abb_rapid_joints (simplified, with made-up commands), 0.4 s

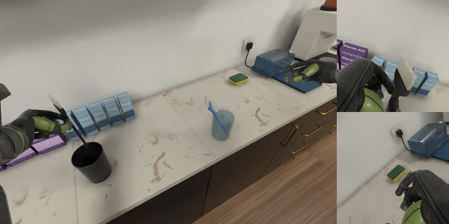R joints -16 80 29 128 -130 56 -61, 488 -364 230, 67 56 -50, 59 -80 -10, 33, tips 15 14 109, 15 80 111, 6 44 74, -10 40 66, -21 39 59. L joints 53 50 -10 89 66 -75 55, 601 350 266, 34 -69 -63, -90 -45 0, 0, tips 18 -35 106, 19 -56 108, 6 -44 66, -10 -42 59, -21 -41 53. Torso joints 416. Camera 193 231 559, 68 -29 -67, -45 -89 -7
T_ROB_R: MoveAbsJ [-16.0,79.6,29.0,128.0,-129.9,55.8,-60.8], v10, fine, tool0;
T_ROB_R: g_MoveTo 33.2;
T_ROB_R: Set_thumb [15.4,13.6,109.2];
T_ROB_R: Set_index [15.2,79.9,110.7];
T_ROB_R: Set_middle [6.3,43.6,74.0];
T_ROB_R: Set_ring [-10.0,40.4,65.8];
T_ROB_R: Set_little [-21.3,39.4,59.1];
T_ROB_L: MoveAbsJ [52.7,50.2,-10.2,88.8,66.3,-74.9,55.2], v10, fine, tool0;
T_ROB_L: g_MoveTo 0.5;
T_ROB_L: Set_thumb [17.8,-34.6,105.9];
T_ROB_L: Set_index [19.0,-55.6,107.7];
T_ROB_L: Set_middle [6.5,-44.4,65.9];
T_ROB_L: Set_ring [-10.2,-41.8,58.6];
T_ROB_L: Set_little [-21.5,-40.7,53.2];
Set_torso [416.1];

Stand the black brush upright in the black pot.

T_ROB_R: Set_thumb [15.5,12.8,109.9];
T_ROB_R: Set_index [14.9,79.7,109.9];
T_ROB_R: Set_middle [6.1,43.9,73.8];
T_ROB_R: Set_ring [-10.0,40.4,65.9];
T_ROB_R: Set_little [-21.0,39.4,59.1];
T_ROB_L: MoveAbsJ [45.0,48.9,-11.6,91.1,62.2,-69.9,54.7], v200, fine, tool0;
T_ROB_L: g_MoveTo 0.0;
T_ROB_L: Set_thumb [17.8,-36.6,104.8];
T_ROB_L: Set_index [19.6,-51.8,105.7];
T_ROB_L: Set_middle [6.5,-44.4,66.1];
T_ROB_L: Set_ring [-10.5,-42.1,58.6];
T_ROB_L: Set_little [-20.6,-40.4,52.5];
